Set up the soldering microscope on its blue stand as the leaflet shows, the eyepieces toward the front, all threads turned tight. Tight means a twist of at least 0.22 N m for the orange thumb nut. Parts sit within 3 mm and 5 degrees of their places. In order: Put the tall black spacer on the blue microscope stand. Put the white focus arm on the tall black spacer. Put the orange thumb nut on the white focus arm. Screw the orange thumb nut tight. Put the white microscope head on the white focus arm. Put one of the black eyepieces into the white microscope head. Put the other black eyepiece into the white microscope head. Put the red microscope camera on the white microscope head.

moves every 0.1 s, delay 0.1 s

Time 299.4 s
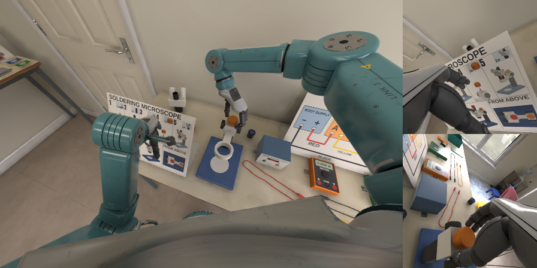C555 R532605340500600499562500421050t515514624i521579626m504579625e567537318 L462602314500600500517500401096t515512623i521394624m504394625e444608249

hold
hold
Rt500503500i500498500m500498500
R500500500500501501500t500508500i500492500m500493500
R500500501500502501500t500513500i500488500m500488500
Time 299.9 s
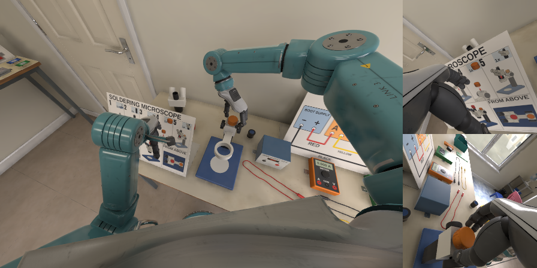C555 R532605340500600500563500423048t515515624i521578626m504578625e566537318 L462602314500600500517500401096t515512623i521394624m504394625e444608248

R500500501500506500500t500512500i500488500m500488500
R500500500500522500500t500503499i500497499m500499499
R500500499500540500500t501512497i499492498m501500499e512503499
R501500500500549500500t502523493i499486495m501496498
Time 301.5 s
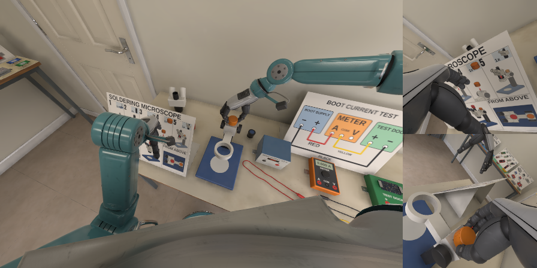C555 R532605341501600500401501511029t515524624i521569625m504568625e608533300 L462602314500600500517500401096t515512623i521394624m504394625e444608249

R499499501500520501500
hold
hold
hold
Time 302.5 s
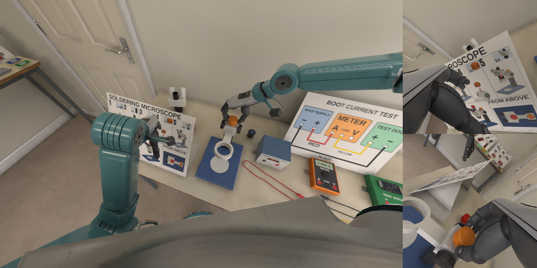C555 R532604341500600500406500534032t515522624i521570625m504569625e611529298 L462602313500600500517500401096t515512623i521394624m504394625e444608248

R500501500500482500500t500494500i500506500m500506500
R500501500500468500500t500491500i500508500m500509501
R500500500500458500500t500493500m500507500
R499500500500453500500t500497500
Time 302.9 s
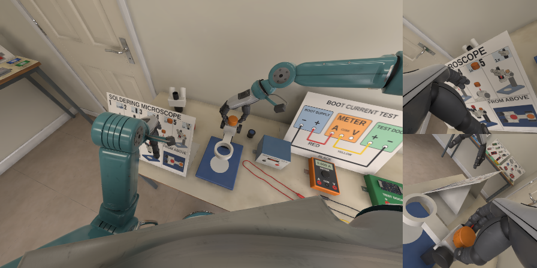C555 R532605341500600500401500516041t515518624i521574625m504574625e609534300 L462602314500600500517500401096t515512623i521394624m504394625e444608249

R499500500500450500500m500502500e466509524
R499500500500448500500
R500500501500448500500
R500501500500449499500e455504521
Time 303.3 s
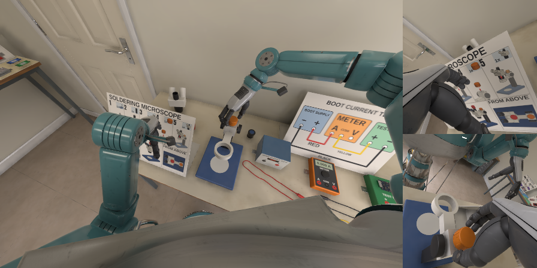C555 R532605341500600500418500443051t515514624i521579625m504579625e597539308 L462602314500600500517500401096t515512623i521394624m504394625e444608248

R500500500500449499500
R500500500501449499500
R500501500501449499500e460497511
R501501501501448499500
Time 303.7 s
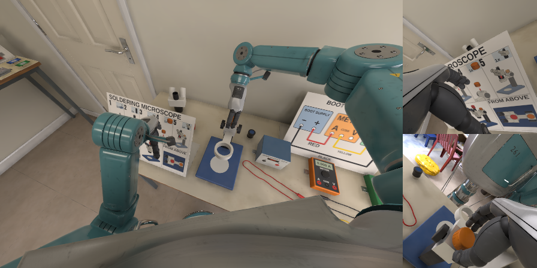C555 R532604340499600499477499403051t515514624i521579625m504580625e579541315 L462602314500600500517500401096t515512623i521394624m504394625e444608248

R501500501501448499500
R500500501501449499500e478491503
R500500501501460499500
R500500501501479499500
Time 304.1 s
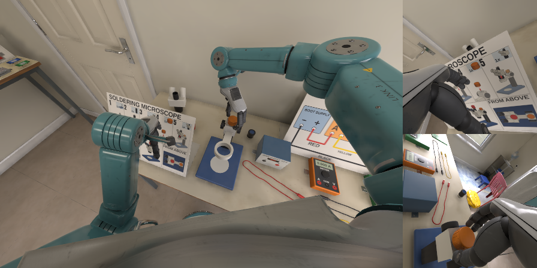C555 R532605340499600499548500412051t515514624i521579625m504580625e568538318 L462602314500600500517500401096t515512623i521394624m504394625e444608248

R501500501
hold
hold
Rt500503500i500497500m500497500
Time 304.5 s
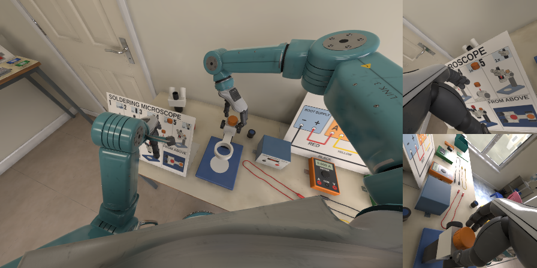C555 R532604341500600500564500423051t515514624i521579625m504580625e566537318 L462602314500600500517500401096t515512623i521394624m504394625e444608248

R500500500500501500500t500509500i500492500m500492500
R500500500500502500500t500512500i500488500m500488500
R500500499500506500500t500512500i500488500m500488500
R500500499500522500500t500502500i500498500m500499500
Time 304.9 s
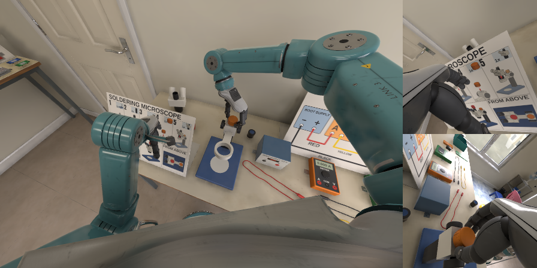C555 R532604341500600500562500421033t515522625i521570625m504570625e566537318 L462602314500600500517500401096t515512623i521394624m504394625e444608248

R500500500500540500500t501511497i500494498m500499499
R500501500500549500500t502522494i499488496m500497498e520506497
R500501500500551500500t504527491i499483495m501493497
R500500500500552500500e533501493
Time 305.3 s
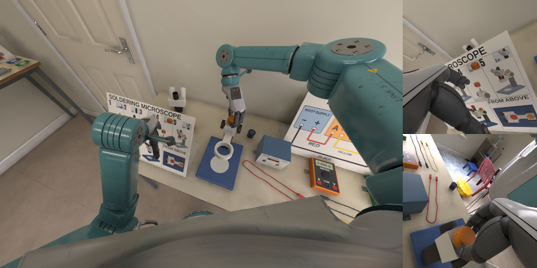C555 R532605340500600500520500402029t514524624i521569625m504568625e571539317 L462602313500600500517500401096t515512623i521394624m504394625e444608248

R501500499500552500500t505528491i499481494m500492498
R501500499500552500500t504527491m500492498
R501500499500552501500i499480494e546497482
R500500499500552501500
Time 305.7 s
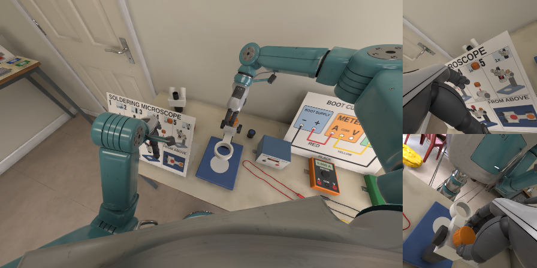C555 R532605341501600500441501419028t514525624i521569625m504567624e586540313 L462602314500600500517500401096t515512623i521394624m504394625e444608248

R500500499500552501500
R500500499500551500500e538490476
R500500499500550500500
R500500499500545501500
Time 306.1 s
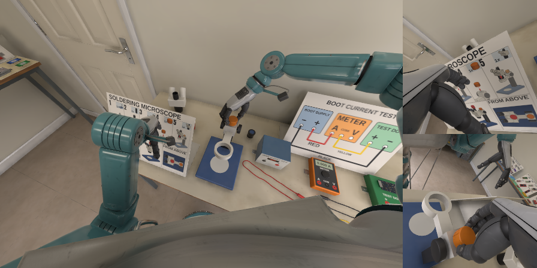C555 R532605341501600499402501480028t514525624i521569625m504567625e603537305 L462602314500600500517500401096t515512623i521394624m504394625e444608248

R500500499501540501500e515478486
R500500499501533500500
R499499499500519500500
R499499499500507501500t505527491
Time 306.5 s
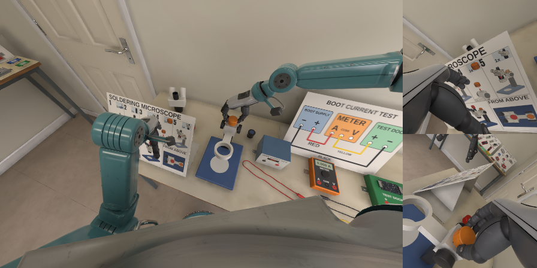C555 R532605341501600500405501533028t514525624i521569625m504567625e610529299 L462602314500600500517500401096t515512623i521394624m504394625e444608248

hold
R499499499500500500500
Rt505524493i500483495m500494498
Rt502512497i500492498m500497499
R499500499500499500500t499500500i499500500m501500500
R499500499500498500500t500499500i499501500m500501500
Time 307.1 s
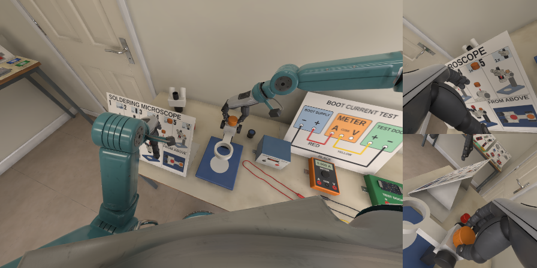C555 R532605341500600500406500535028t514525624i521569625m504567625e610528298 L462602314500600500517500401096t515512623i521394624m504394625e444608248

R499500499500498499500t500499500i500502500m500502500
R500500500500497499500t500499500i500502500m500503500
R500500500500496500500t501498500i500503500m500504500
R500500500500488500500t501491500i500509500m500509500
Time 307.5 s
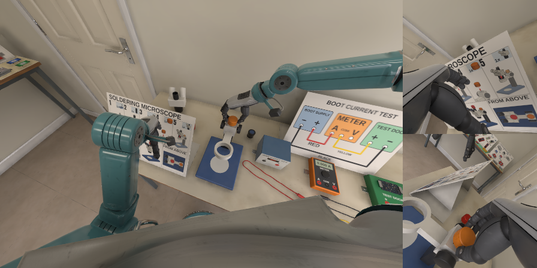C555 R532605341500600500405500533033t513522624i521571625m504569625e610529298 L462602314500600500517500401096t515512623i521394624m504394625e444608248

R500500500500474499500t502490500m500509500
R500500500500463500500t501493500i501505500
R500500500499456500500t501498500
R500500500500452500500t500501500
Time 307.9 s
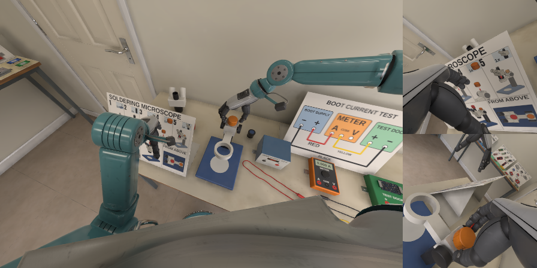C555 R532605340501600500400501501051t515513624i521579625m504578625e608534301 L462602314500600500517500401096t515512623i521394624m504394625e444608248

R499500501500449500500e464509524
R499501501500448500500
R500500501500448500500
R500500500500449499500e456502518
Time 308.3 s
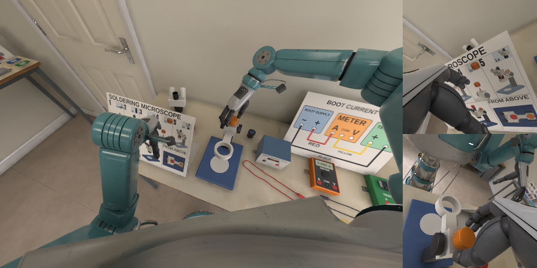C555 R532604340500600500424500435050t515514624i521579625m504579625e595539310 L462601313500600500517500401096t515512623i521394624m504394625e444608249

R500500500501449499500
R500500500501449499500e459496512
R501501501501449499500
R501500501501449499500
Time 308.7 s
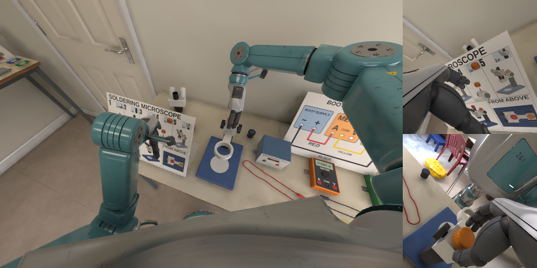C555 R531604340499600500486500401050t515514624i521579625m504579625e578539316 L462601313500600500517500401096t515512623i521394624m504394625e444608249

R501500501501449499500e475493504
R501500501502452499500
R500500501501469499500
R500500501501487499500
